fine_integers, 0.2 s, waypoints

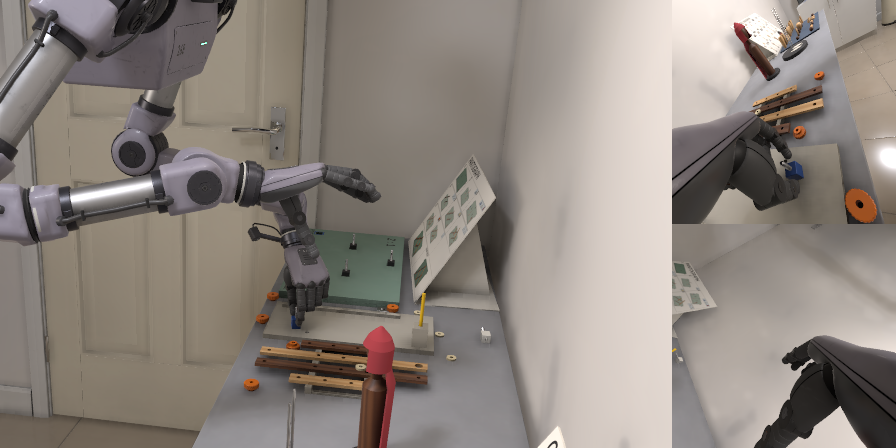R 351 -149 346, 70 8 -71, 60 48 64, 96, tips 15 -12 123, 26 105 124, 5 106 125, -16 106 122, -40 102 103. L 249 172 38, 0 0 -100, -53 85 0, 16, tips 15 -25 124, 22 -68 126, 5 -43 74, -11 -40 66, -27 -37 59. Base. Camera 445 -1199 690, -9 95 -31, 99 11 6
35078,-14913,34583,12087,21212,5928,9600,1502,-1205,12306,2592,10545,12443,500,10636,12531,-1610,10622,12173,-3973,10205,10317,24893,17183,3842,8683,-30159,-31,1593,1525,-2493,12403,2236,-6822,12554,500,-4350,7405,-1131,-4012,6602,-2700,-3738,5918,0,0,0

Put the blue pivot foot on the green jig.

35079,-14914,34584,12086,21212,5933,9600,1499,-1201,12307,2592,10539,12445,500,10631,12533,-1610,10615,12175,-3972,10200,10320,24878,17193,3475,8814,-30141,-41,1144,1525,-2893,12402,2237,-6322,12554,500,-4351,7415,-1154,-4011,6539,-2741,-3797,5939,10,-8,0
